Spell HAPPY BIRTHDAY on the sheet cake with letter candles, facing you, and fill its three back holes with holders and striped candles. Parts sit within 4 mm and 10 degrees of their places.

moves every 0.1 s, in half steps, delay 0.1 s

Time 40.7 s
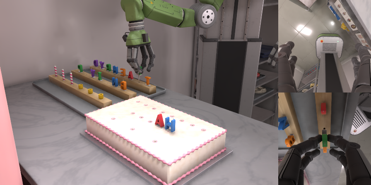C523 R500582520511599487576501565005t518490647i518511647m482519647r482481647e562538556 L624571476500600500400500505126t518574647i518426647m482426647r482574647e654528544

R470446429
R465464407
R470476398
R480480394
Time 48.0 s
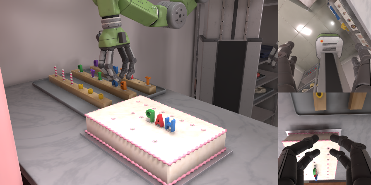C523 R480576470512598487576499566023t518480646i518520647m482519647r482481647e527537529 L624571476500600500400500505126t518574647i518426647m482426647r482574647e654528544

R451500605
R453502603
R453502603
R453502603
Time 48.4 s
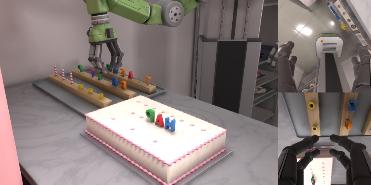C523 R469577492512598487575499566023t518480646i518520647m482519647r482481647e525536537 L624571476500600500400500505126t518574647i518426647m482426647r482574647e654528544

R452502602e487482534 Le500502500
R452504602
R453506603
R453508603500500503500
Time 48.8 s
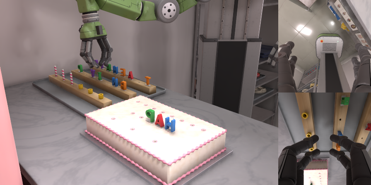C523 R458578513513598488575499566023t518480646i518520647m482519647r482481647e521532544 L624571476500600500400500505126t518574647i518426647m482426647r482574647e654529544

R453504601
R455506602
R453506603
R453506601
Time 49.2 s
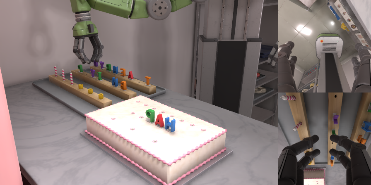C523 R447580535512598487575500566023t518480646i518520647m482519647r482481647e514530551 L624571476500600500400500505126t518574647i518426647m482426647r482574647e654529544

R453506601
R455510596501502502500
R467522574
R480534545
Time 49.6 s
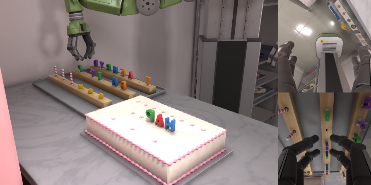C523 R436582555512598487576499565023t518480646i518520647m482519647r482481647e505527559 L624571476500600500400500505126t518574647i518426647m482426647r482574647e654529544

R492524519
hold
hold
hold
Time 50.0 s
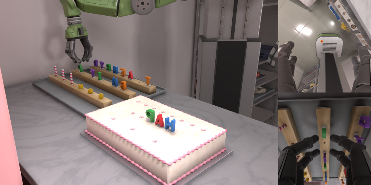C523 R435586559512598487576500565023t518480646i518520647m482519647r482481647e504528560 L624571476500600500400500505126t518574647i518426647m482426647r482574647e654529544

hold
R501500502
R501510502
R503526500
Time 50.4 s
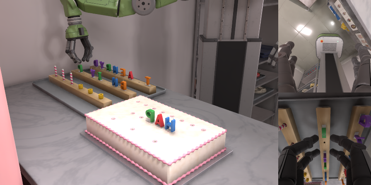C523 R435587559511599487576500565023t518480646i518520647m482519647r482481647e504528560 L624571476500600500400500505126t518574647i518426647m482426647r482574647e654529544

R503536500
R503538500
R503528500498500501500
R503512500
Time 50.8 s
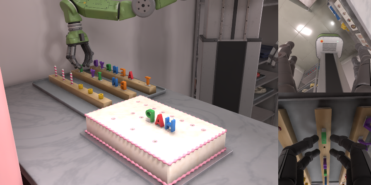C523 R435594559512598487576499565023t518480646i518520647m482519647r482481647e504530560 L624571476500600500400500505126t518574647i518426647m482426647r482574647e654529544

hold
hold
hold
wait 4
Rt500510500i500492500
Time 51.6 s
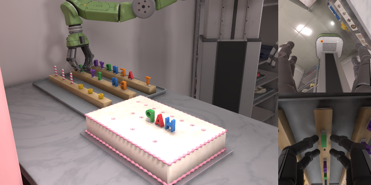C523 R435595559511598487576500565023t518480646i518520647m482519647r482481647e504531560 L624571476500600500400500505126t518574647i518426647m482426647r482574647e654529544

hold
Ri500492500
Ri500495500
Rt500502500i500494499
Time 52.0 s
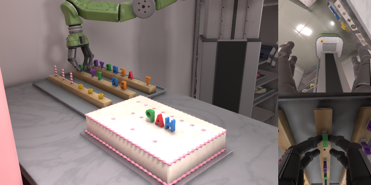C523 R435595559511598487576500565008t518489647i518513647m482519647r482481647e504531560 L624571476500600500400500505126t518574647i518426647m482426647r482574647e654529544

R502500499t500504500i500492499
Rt500505499i500490498
Rt500507498i500489497
Rt500508497i500488495
Rt500509496i500490495
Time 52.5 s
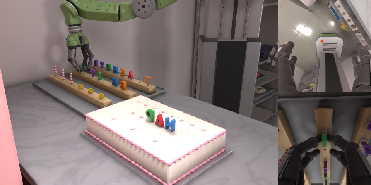C523 R435595559511598487576500565005t518489648i518511648m482519647r482481647e504531560 L624571476500600500400500505126t518574647i518426647m482426647r482574647e654529544

hold
hold
R503488500
R504478502
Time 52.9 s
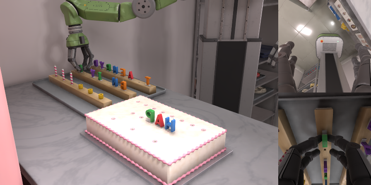C523 R435595559511598487576500565005t518490647i518511647m482519647r482481647e505530560 L624571476500600500400500505126t518574647i518426647m482426647r482574647e654529544

R501466502
R501454502
R503432500
R506416492
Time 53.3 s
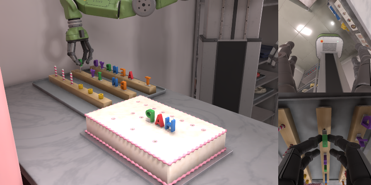C523 R435585559511599487576500565005t518490647i518511647m482519647r482481647e505528560 L624571476500600500400500505126t518574647i518426647m482426647r482574647e654529544

R518424465
R533446434
R544466412
R548480404
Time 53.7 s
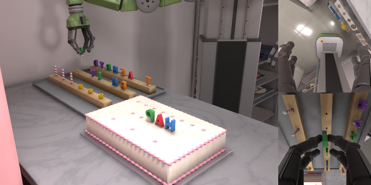C523 R441573547510599487576501565005t518490647i518511647m482519647r482481647e510525555 L624571476500600500400500505126t518574647i518426647m482426647r482574647e654529544

R550486400
R548486401
R549486403
R549488403
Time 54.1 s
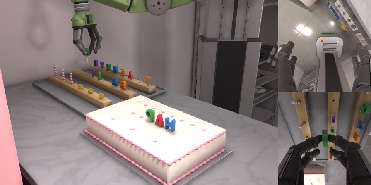C523 R451570526511599487576500565005t518490647i518511647m482519647r482481647e518527547 L624571476500600500400500505126t518574647i518426647m482426647r482574647e654529544

R549490403
R548490404
R548494404
R548494404
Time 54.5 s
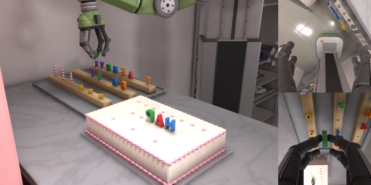C523 R461568505511599487576500565005t518490647i518511647m482519647r482481647e523529540 L624571476500600500400500505126t518574647i518426647m482426647r482574647e654529544

R549496403
R551496404
R549498405
R549498405
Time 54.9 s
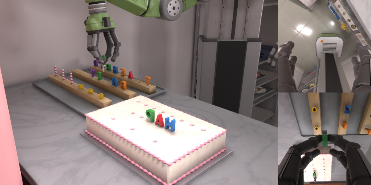C523 R471568484511599487576500565005t518490647i518511647m482519647r482481647e525531533 L624571476500600500400500505126t518574647i518426647m482426647r482574647e654529544

R549498405
R548496404
R548496404
R549496405
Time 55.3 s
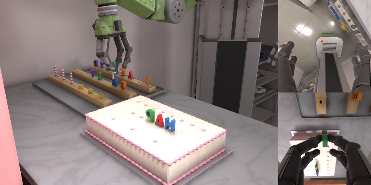C523 R482568463511599488576500565005t518490647i518511647m482519647r482481647e526532523 L624571476500600500400500505126t518574647i518426647m482426647r482574647e654529544

R549498405
R548498404
R548496404
R548496404
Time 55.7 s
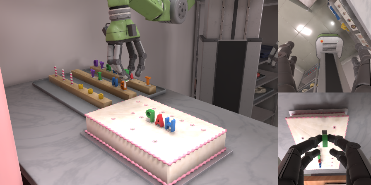C523 R492568442511599488576499565005t518490647i518511647m482519647r482481647e527530510 L624571476500600500400500505126t518574647i518426647m482426647r482574647e654529544

R546506408
R541516417
R530534445
R517544473
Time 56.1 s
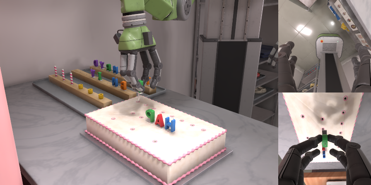C523 R501572425511599488576499565005t518490647i518511647m482519647r482481647e529526500 L624571476500600500400500505126t518574647i518426647m482426647r482574647e654529545

R505530493
R500508503
R498498504
hold
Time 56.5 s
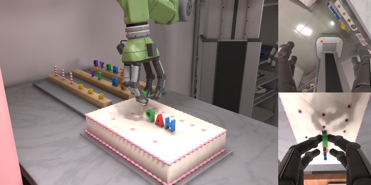C523 R501576424511598487576500565005t518490647i518511647m482519647r482481647e529527500 L624571476500600500400500505126t518574647i518426647m482426647r482574647e654529545

R501500502500498500500
R501504502502498499500
R500506500503498497500
R501508502502500496500
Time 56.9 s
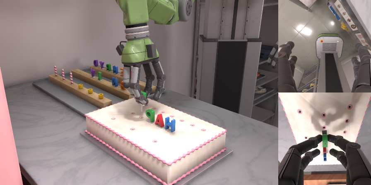C523 R501577423512599488575498566005t518490647i518511647m482519647r482481647e528526499 L624571476500600500400500505126t518574647i518426647m482426647r482574647e654529545

R501510504
R500508503500500500500
R501508502
R503510500
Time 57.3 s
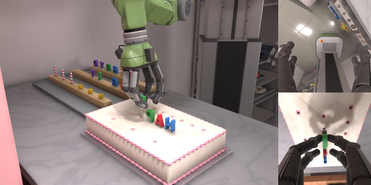C523 R501580423514598489575497566005t518490647i518511647m482519647r482481647e528526498 L624571476500600500400500505126t518574647i518426647m482426647r482574647e654529545

R503512503
R503510503
R503508503
R503508503
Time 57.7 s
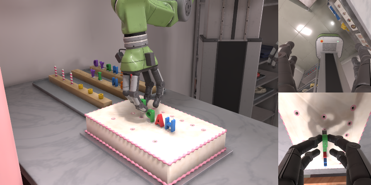C523 R501582423514598489575497566005t518490647i518511647m482519647r482481647e528527499 L624571476500600500400500505126t518574647i518426647m482426647r482574647e654529545

R501510502
R501510502
R503508503
R501508502
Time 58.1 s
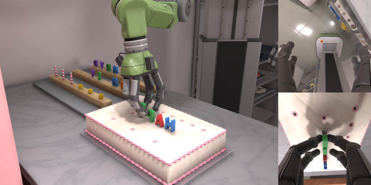C523 R501585423514598489575497566005t518490647i518511647m482519647r482481647e528527499 L624571476500600500400500505126t518574647i518426647m482426647r482574647e654529545

R501510502
R503508503
hold
hold
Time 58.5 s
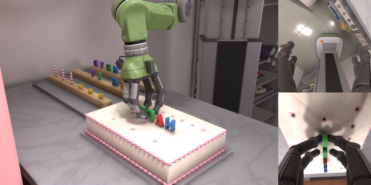C523 R501587423514598489575497566005t518490647i518511647m482519647r482481647e528528499 L624571476500600500400500505126t518574647i518426647m482426647r482574647e654529545

hold
hold
Rt500488500i500508500
Rt500490498i500507499
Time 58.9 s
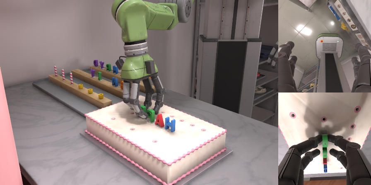C523 R501587423513598489575497566008t518488647i518512647m482519647r482481647e528528499 L624571476500600500400500505126t518574647i518426647m482426647r482574647e654529545

Rt500491497
R501498502t500494500i500506500
Rt500498501i500503500
Rt500501502i500501500
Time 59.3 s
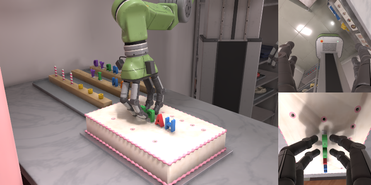C523 R501587423514598489575497566026t518478646i518520647m482519647r482481647e528528499 L624571476500600500400500505126t518574647i518426647m482426647r482574647e654529545

hold
hold
hold
hold
R501470504
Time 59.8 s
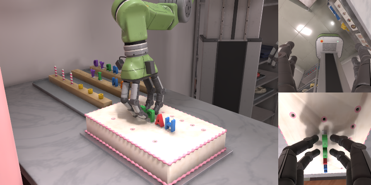C523 R501587423514598489575497566024t518480647i518520647m482519647r482481647e528528499 L624571476500600500400500505126t518574647i518426647m482426647r482574647e654529545

R499444511
R492444543
R482462579
R476480600
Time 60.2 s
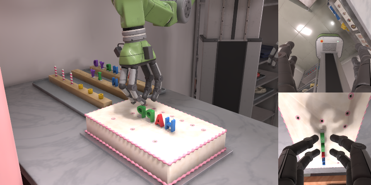C523 R499577431513598488575498566024t518480647i518520647m482519647r482481647e528531505 L624571476500600500400500505126t518574647i518426647m482426647r482574647e654529545

R473492605
R471500607
R471500607
R474500607
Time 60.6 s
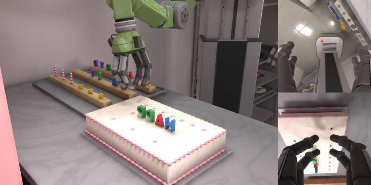C523 R492576454513598488575498566024t518480647i518520647m482519647r482481647e530537519 L624571476500600500400500505126t518574647i518426647m482426647r482574647e654529544

R474500607
R474500607501500502500
R472500608
R472500608
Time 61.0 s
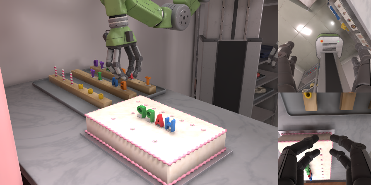C523 R486576476512598487575499566024t518480647i518520647m482519647r482481647e533539532 L624571476500600500400500505126t518574647i518426647m482426647r482574647e654529544

R471500607
R471500607
R472502608
R472504608
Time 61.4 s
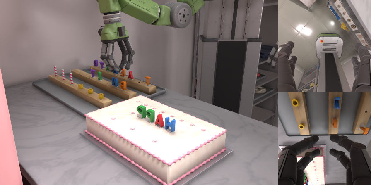C523 R479577498512598487575499566024t518480647i518520647m482519647r482481647e535538542 L624571476500600500400500505126t518574647i518426647m482426647r482574647e654529544

R472504608
R474504607
R474506607501500502500
R472506608
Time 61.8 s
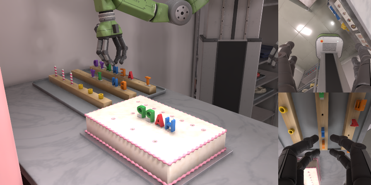C523 R472578520512598487575499566024t518480647i518520647m482519647r482481647e536536549 L624571476500600500400500505126t518574647i518426647m482426647r482574647e654529544

R472508608
R472506608
R474506607
R473506605501502502500
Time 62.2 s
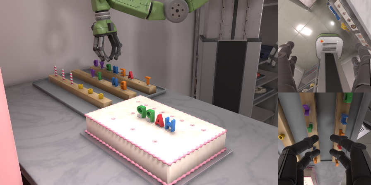C523 R466579542512598487575499566024t518480647i518520647m482519647r482481647e534534554 L624571476500600500400500505126t518574647i518426647m482426647r482574647e654529544

R473508605
R473508605
R474510601
R481524575501500502500
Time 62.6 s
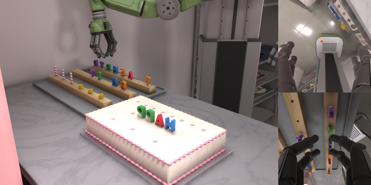C523 R460582564512598487576500565024t518480647i518520647m482519647r482481647e527532560 L624571476500600500400500505126t518574647i518426647m482426647r482574647e654529544

R488534546
R497524521
hold
hold
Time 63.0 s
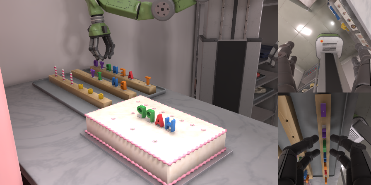C523 R458587570512598487576500565024t518480647i518520647m482519647r482481647e525534562 L624571476500600500400500505126t518574647i518426647m482426647r482574647e654529544

hold
R503516500
R503532500
R501538502
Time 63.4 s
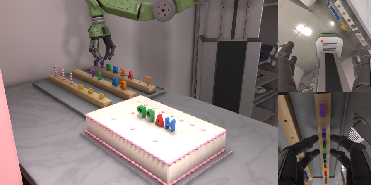C523 R458590570512598487576500565024t518480647i518520647m482519647r482481647e526536562 L624571476500600500400500505126t518574647i518426647m482426647r482574647e654529544

R500532500
R503520500
hold
Re500474500
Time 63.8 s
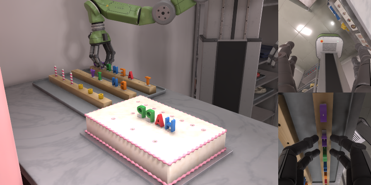C523 R458595570512598487576500565024t518480647i518520647m482519647r482481647e526538561 L624571476500600500400500505126t518574647i518426647m482426647r482574647e654529544

hold
Re497476500
Re497480500
Re497480500
Rt500509500i500492500
Rt500510500
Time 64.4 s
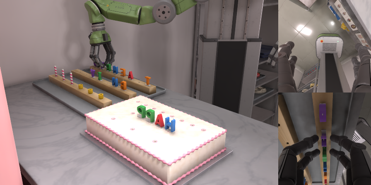C523 R458595570511599487576500565023t518481647i518519647m482519647r482481647e526537561 L624571476500600500400500505126t518574647i518426647m482426647r482574647e654529544

Ri500492500
Ri500495500
Rt500502499i500495499
Rt500504499i500492499
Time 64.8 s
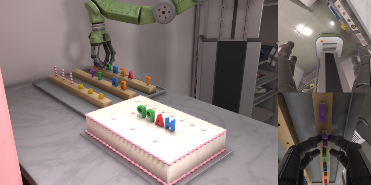C523 R458595570511599487576500565008t518489647i518512647m482519647r482481647e526537561 L624571476500600500400500505126t518574647i518426647m482426647r482574647e654529544

Rt500505498i500491497
Rt500507498i500489497
Rt500508497i500489495
Rt500509496
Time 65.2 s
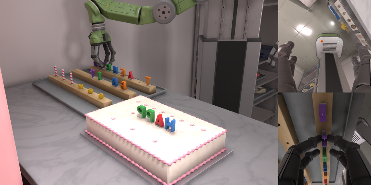C523 R458595570511599487576500565006t518489647i518511648m482519647r482481647e526537561 L624571476500600500400500505126t518574647i518426647m482426647r482574647e654529544

hold
hold
R503488500
R503478500
